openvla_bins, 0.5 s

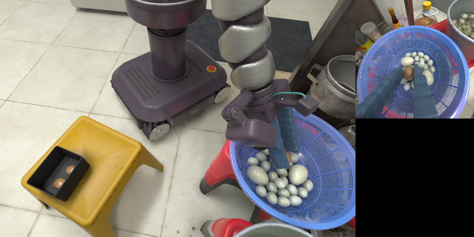R 246 101 484, 45 79 42, -67 61 -43, 37. Camera 901, 0 -55 -83

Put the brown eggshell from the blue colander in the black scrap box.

129 108 101 118 141 120 75
